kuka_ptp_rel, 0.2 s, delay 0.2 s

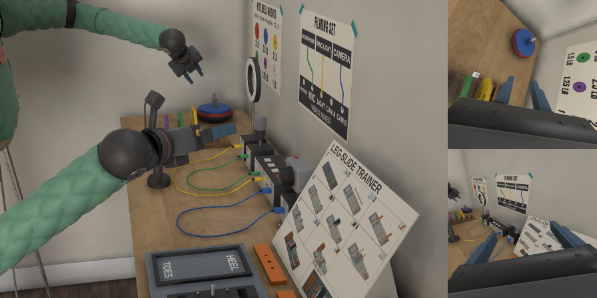R joints -17 38 47 122 108 -58 118, 563 -586 372, 83 56 -7, 55 -77 31, 110. L joints 81 63 -92 116 38 -92 -24, 783 447 243, 48 51 -72, 83 1 56, 36. Torso joints 761. Base. Camera 292 -1665 738, 26 91 -34, 96 -28 -1

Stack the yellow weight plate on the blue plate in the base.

R: PTP_REL {A1 0.03, A2 0.14, A3 0.11, A4 0.14, A5 -0.03, A6 0.02, A7 0.29}
L: PTP_REL {A1 0.00, A2 -4.24, A3 -1.19, A4 -2.04, A5 5.59, A6 -4.10, A7 -2.22}
SET_torso({t1 -2.1})
